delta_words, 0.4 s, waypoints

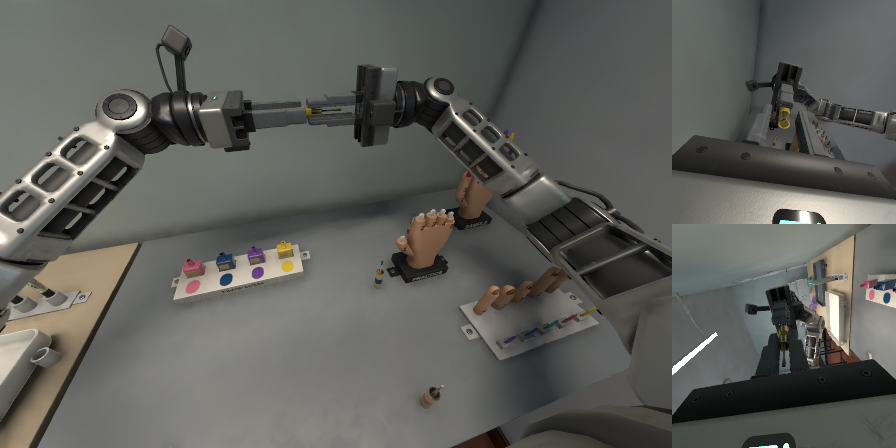R -32 93 376, -96 0 -27, 0 100 0, 13. L -61 92 368, 96 0 28, 28 0 -96, 34. Base. Head -16 41. Camera 403, 0 65 76, 100 0 0

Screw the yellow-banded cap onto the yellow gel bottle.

R right 0 close 13 L left 1 away 1 tipaway 0 close 34 B500500500 E500500
